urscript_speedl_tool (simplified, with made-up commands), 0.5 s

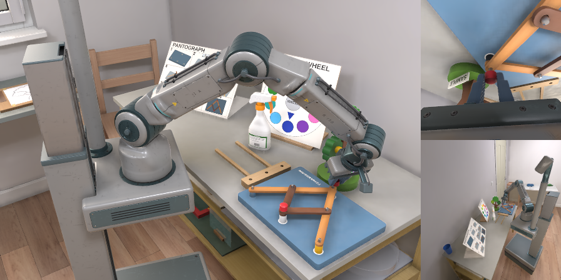R 329 760 1014, -12 87 49, -97 0 -25, 20. Camera 852, -2 52 86, 100 4 0

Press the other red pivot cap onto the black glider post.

speedl(in_tool([-0.009, -0.002, 0.017, 0.00, 0.00, 0.00]), a=5)
rq_move(255)
